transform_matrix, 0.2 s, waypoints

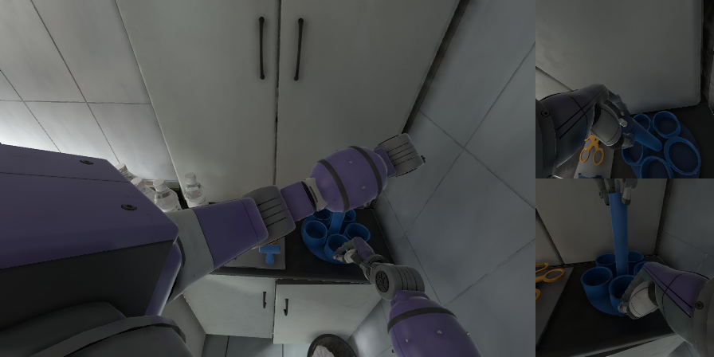R 473 120 843, -11 55 -83, 98 19 0, 0, tips 15 41 124, 16 52 125, 6 45 63, -10 43 56. L 566 174 1008, 0 0 -100, -46 -89 0, 33, tips 15 -22 124, 24 -71 125, 6 -70 125, -10 -41 66. Base. Head 40 40. Camera 66 55 1445, 59 49 -64, 64 -77 0
right matrix: -0.155 0.982 -0.106 0.473 0.811 0.188 0.555 0.120 0.565 0.000 -0.825 0.843; gripper: 0.000; thumb: 0.015 0.041 0.124; index: 0.016 0.052 0.125; middle: 0.006 0.045 0.063; ring: -0.010 0.043 0.056
left matrix: 0.890 -0.456 0.002 0.566 -0.456 -0.890 0.001 0.174 0.002 -0.002 -1.000 1.008; gripper: 0.033; thumb: 0.015 -0.022 0.124; index: 0.024 -0.071 0.125; middle: 0.006 -0.070 0.125; ring: -0.010 -0.041 0.066
base: 0.000 0.000 0.000
head: 0.698 0.700

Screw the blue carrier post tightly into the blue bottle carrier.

right matrix: -0.155 0.982 -0.106 0.473 0.811 0.187 0.555 0.119 0.565 0.000 -0.825 0.843; thumb: 0.021 0.068 0.111; index: 0.022 0.028 0.113
left matrix: 0.890 -0.456 0.002 0.566 -0.456 -0.890 0.000 0.173 0.002 -0.001 -1.000 1.008; gripper: 0.027; thumb: 0.015 -0.024 0.124; index: 0.024 -0.066 0.125; middle: 0.006 -0.066 0.125; ring: -0.010 -0.041 0.065
